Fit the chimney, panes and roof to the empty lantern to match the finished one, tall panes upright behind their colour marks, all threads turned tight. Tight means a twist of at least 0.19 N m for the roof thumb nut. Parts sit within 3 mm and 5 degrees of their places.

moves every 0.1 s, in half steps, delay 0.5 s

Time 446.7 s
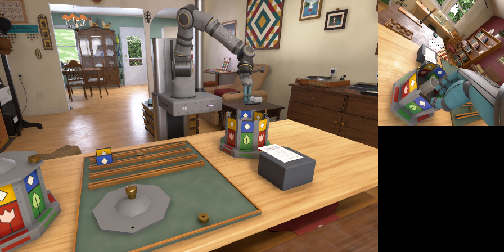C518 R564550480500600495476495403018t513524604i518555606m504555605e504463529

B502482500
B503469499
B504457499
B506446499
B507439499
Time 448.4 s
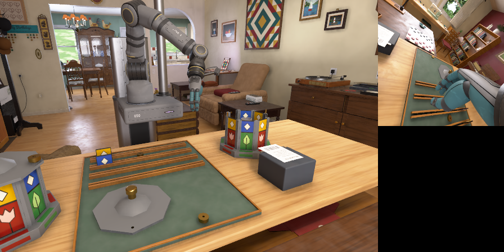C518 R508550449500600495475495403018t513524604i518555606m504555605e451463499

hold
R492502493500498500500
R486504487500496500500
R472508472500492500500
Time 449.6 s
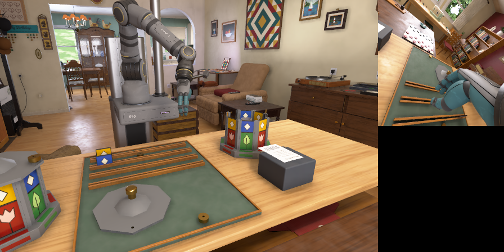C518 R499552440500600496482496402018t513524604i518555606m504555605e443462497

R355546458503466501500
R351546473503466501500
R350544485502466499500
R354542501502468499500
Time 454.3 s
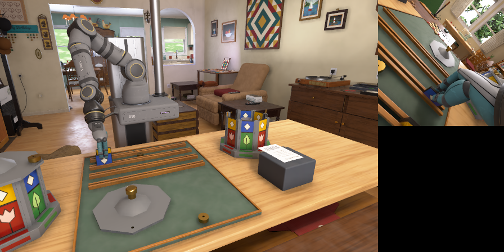C518 R431583422500600500537500407000t513532605i518544606m504545605e396480496

R608444496499478498500
R630458499499472498500
R645464502499468498500
R651466506500466500500
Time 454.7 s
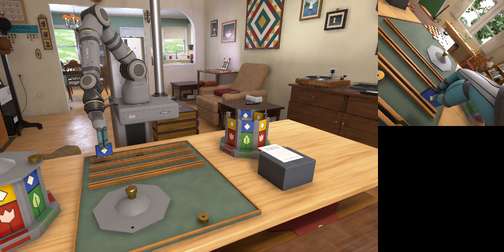C518 R432573423500600500538500408000t512532604i518544606m504546605e411468497

R652464512500464500500
R651464519499464498500
R651462528499464498500e539496507
R649462536499464498500
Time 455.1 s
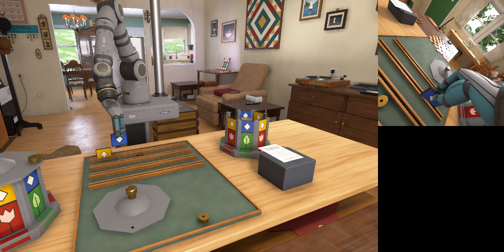C518 R448564422501600499549499413000t512532604i518544606m504546605e426462499

R646462544499464498500
R645460549499464498500
R642460558499464498500
R638460564499462498500
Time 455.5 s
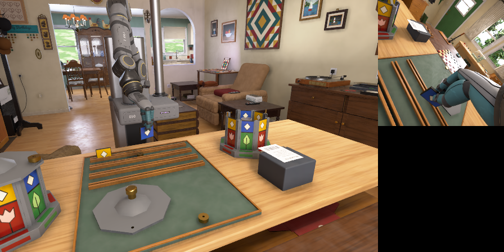C518 R472558424501600499564499423000t512532604i518544606m504546605e435461500

R635460570499462498500
R633462576499464498500
R628462583499464498500
R624464589499464498500
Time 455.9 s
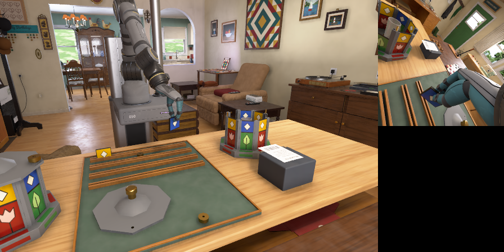C518 R494553431501600499578498437000t512532604i518544606m504546605e441460501

R615470592499466498500
R606478592500468500500e536502518
R590486584500472500500e536502518
R574494574500478500500
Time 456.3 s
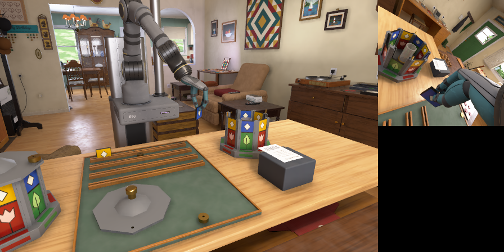C518 R515547442502600499588498453000t512532604i518544606m504546605e446460504

R553504556499484498500
R535512538501488497500
R520520521t503512495
R509524509
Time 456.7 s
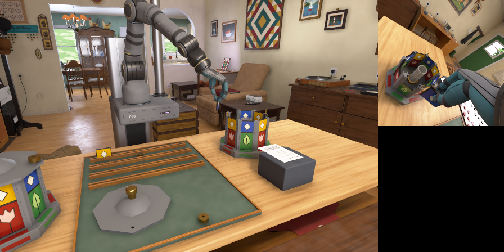C518 R533542456502600499595497470000t512532604i518544606m504546605e451460506

hold
R500510500500500500500
hold
hold
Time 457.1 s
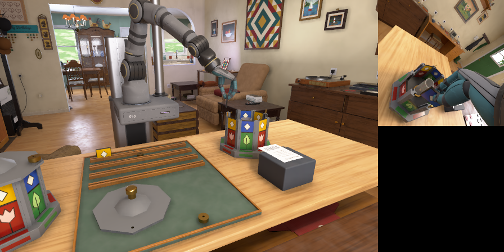C518 R541543465503600499598497479000t512532604i518544606m504546605e456461508

hold
hold
hold
R496498497
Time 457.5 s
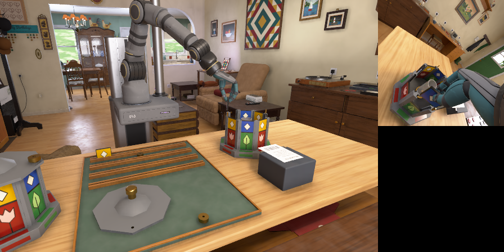C518 R542546466503600499598497480000t513532604i518544606m504546605e457461506

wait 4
R501502497505506502500
R503506496508510503500e517504507
R504512495508512503500
R503516496505508502500
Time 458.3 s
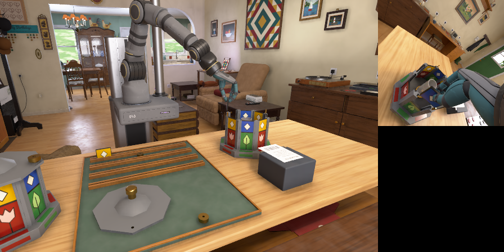C518 R542546466503600499598497479000t513532604i518544606m504546605e457461506

R501518497
R499518498
R497516499
R497514499
R497512499
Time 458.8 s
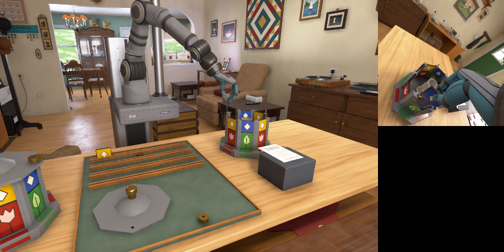C518 R542547466502600502597498476000t513532604i518544606m504546605e459462507

R499512498
R499508498
hold
hold
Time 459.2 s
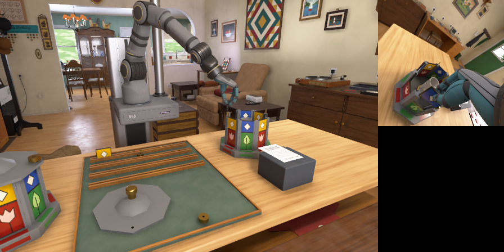C518 R543549466502600503597499474000t513532604i518544606m504546605e460463506

hold
R497506499
R497514499
R497526499
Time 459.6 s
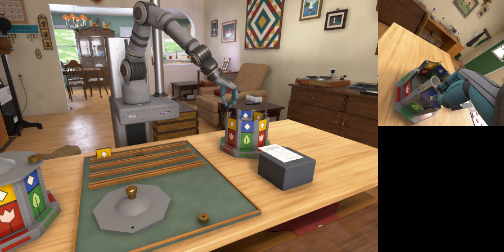C518 R543551466502600503597499474000t513532604i518544606m504546605e461463505

R500538500
R501546502
R499548503t502509497i499493497
R498546501t500503499i500498499m500499499
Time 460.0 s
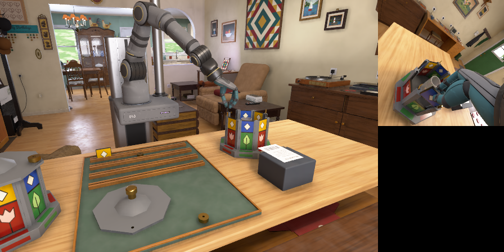C518 R543552466502600503597499474000t513532604i518544606m504546605e461463505

R497538499t500499500i500501500m500501500
Rt500499500i500501500m500502500
R499512498t500498500i500502500m500503501
Rt500498500i500502500m500503500
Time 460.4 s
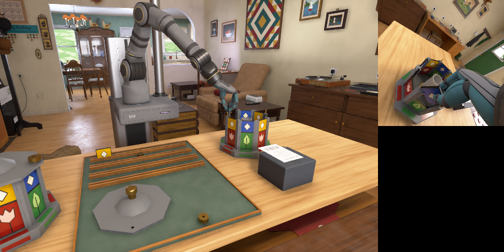C518 R543555465502600503597499474000t512532604i518544606m504546605e462464503

Rt500494500i500507500m500506500
Rt500494500i500509500m500506500
Rt501496500
hold
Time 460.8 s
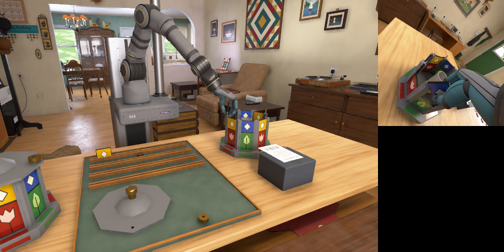C518 R542561466502600503597499474003t512530604i518545606m504547605e463466500

hold
R498490501
R497480499
R497458499
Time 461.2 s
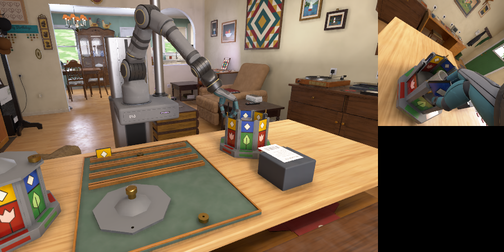C518 R543562466502600503597499474013t512525604i518551606m504552605e463467500

R495442496
R486434487500502500500
R475438477500506500500
R454456458500512500500
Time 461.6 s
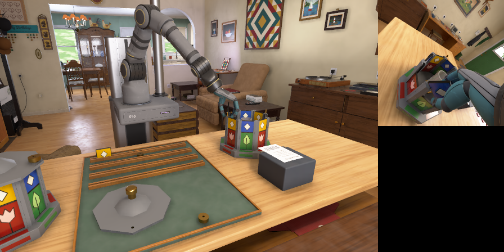C518 R543561466502600503597499474018t513524604i518555606m504555605e463467500

R435476443500518500500
R412496426501522502500
R394510417501526502500
R379520414501530502500
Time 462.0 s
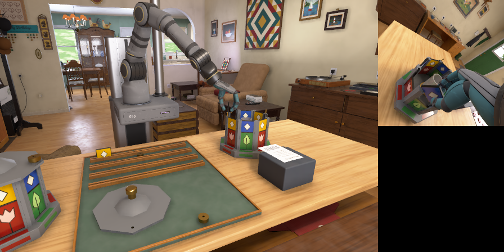C518 R542553465502600503596499474018t513524604i518555606m504555605e461464504

R369526416499532503500
R363530422499534503500
R359532431499534503500
R355534437499534503500
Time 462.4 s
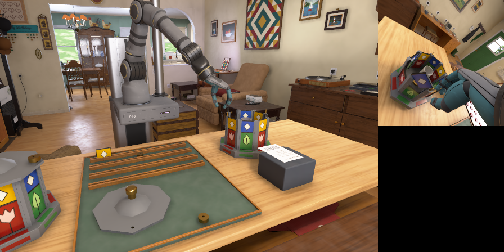C518 R532550456502600503594499465018t513524604i518555606m504555605e457462506

R352534443498534501500e456498489
R349534451498534501500e456498489
R348534461498534501500e455498492
R346534471499534503500e459498494
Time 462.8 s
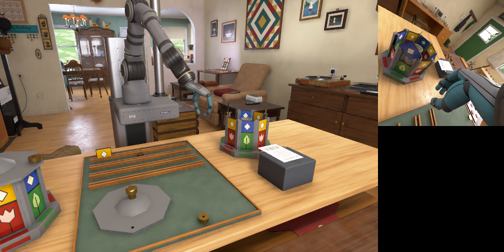C518 R513553443501600502587500450018t513524604i518555606m504555605e452461504

R346534480499534503500
R343534488499534503500
R343534497499534503500
R344532506499534503500
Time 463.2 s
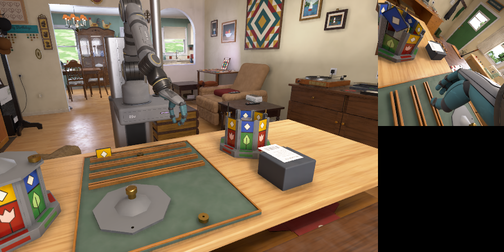C518 R491559435501600502576500435018t513524604i518555606m504555605e446460503

R344532512499534503500
R351530520501532502500
R357530524500530500500
R375526524500526500500
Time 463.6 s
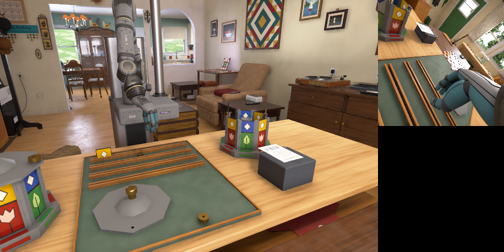C518 R467564431501600501563500423018t513524604i518555606m504555605e439460502

R394524521498522501500
R422526515499516503500
R446532510
R471534506501506502500
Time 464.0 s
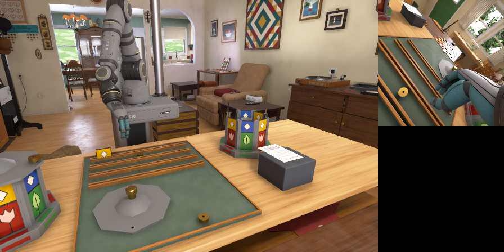C518 R443569433500600501549500413018t513524604i518555606m504555605e434460502

R487532500
R496522500
hold
hold
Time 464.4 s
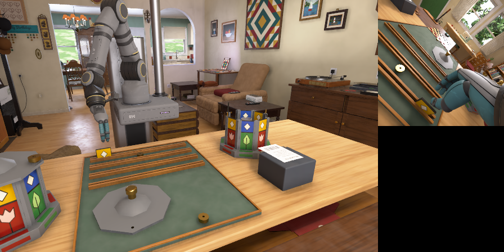C518 R427573436500600500539500408018t513524604i518555606m504555605e430461500

hold
hold
hold
hold
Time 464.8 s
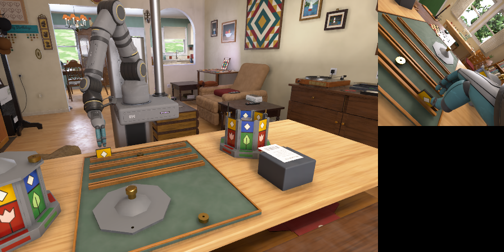C518 R425577436500600500537500407018t513524604i518555606m504555605e428463497

R502500499
hold
hold
R502500499
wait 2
R500506500
R500514500t500502501i500495500m500497500
R500526500t500504501i500493500m500495500
R500534500499500498500t500504500i499493499m500495499
R499532498t500506500i499492500m500494500
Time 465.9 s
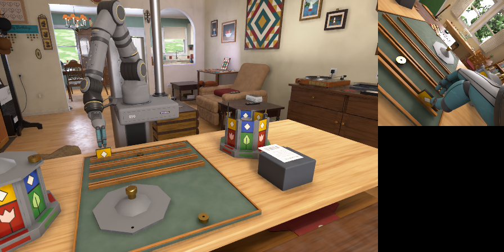C518 R425578436500600500537500407018t513524604i518555606m504555605e428463496

R500528500t500506500i500493500m500495500
Ri500494499m500495500
Rt500504500i500496499m500495500
Rt500505498i500495498m500499499
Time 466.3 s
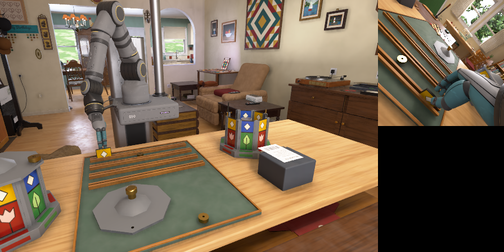C518 R425580436500600500537500407012t513526605i518550606m504551606e428464495

Rt501510496i499492497m500499498
Rt501514494i499489496m500498498
hold
Rm500497499
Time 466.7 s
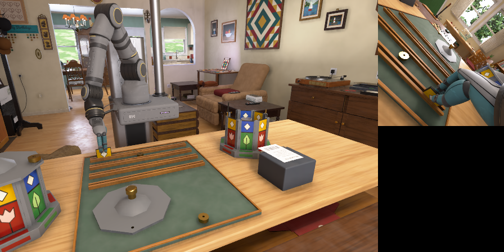C518 R425584436500600500537500407002t513530605i518545606m504546605e427467491

Rt501512496
hold
R500494500
R500482500
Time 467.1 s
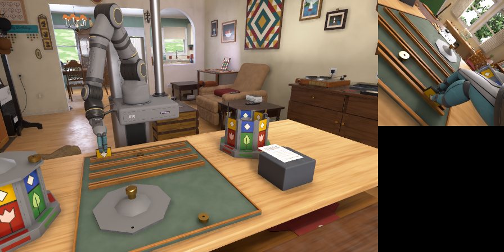C518 R425584436500600500537500407001t513532604i518544606m504545605e427467491

R500462500
R502442499
R512426496
R525418492500498500500
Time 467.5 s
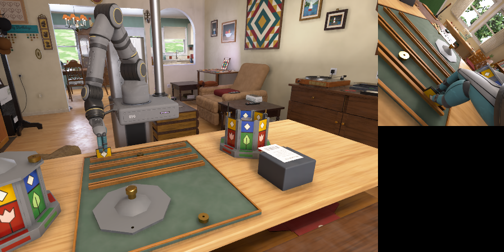C518 R425584436500600500537500407001t513531605i519543606m503545605e427467491

R551426485
R574438482500496500500
R602452475500496500500t503514496i498492497
R622462471500494500500
